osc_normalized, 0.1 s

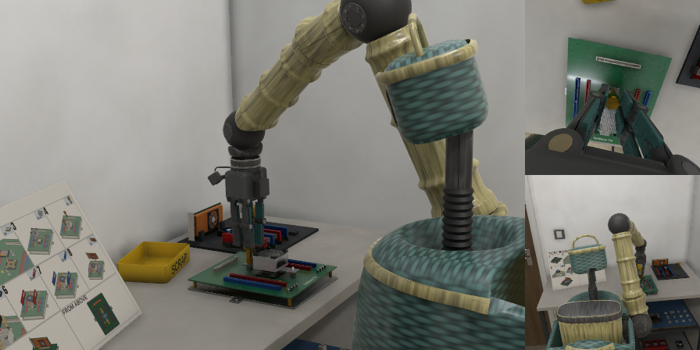R 630 -297 101, -2 2 -100, -5 -100 -2, 22. Base. Camera -401 1155 642, 55 -81 -22, -83 -56 -3

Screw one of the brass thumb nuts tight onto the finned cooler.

[0.000, 0.000, 0.000, 0.000, 0.000, 0.000, 0.34, 0.000, 0.000, 0.000]
